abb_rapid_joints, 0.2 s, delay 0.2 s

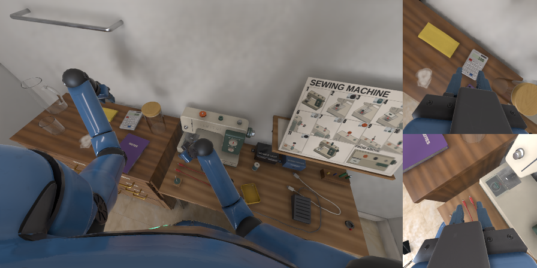R joints -42 13 101 11 -83 -18, 450 177 200, 26 49 -84, 88 -47 0, 33. L joints 40 40 90 9 -101 -14, 588 598 358, 46 19 -87, 37 -93 0, 36. Torso joints 689. Base. Camera 102 15 886, 57 12 -81, 20 -98 0
T_ROB_R: MoveAbsJ [-42.3,13.1,101.3,10.9,-82.9,-18.0], vmax, fine, tool0;
T_ROB_R: g_MoveTo 32.6;
T_ROB_L: MoveAbsJ [40.1,39.6,89.9,9.0,-100.5,-14.2], vmax, fine, tool0;
T_ROB_L: g_MoveTo 36.3;
Set_torso [689.4];
Set_base [0.0,0.0,0.0];

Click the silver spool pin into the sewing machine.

T_ROB_R: MoveAbsJ [-47.1,6.7,96.8,15.4,-73.4,-27.4], vmax, fine, tool0;
T_ROB_R: g_MoveTo 28.1;
Set_base [-0.1,0.0,0.0];
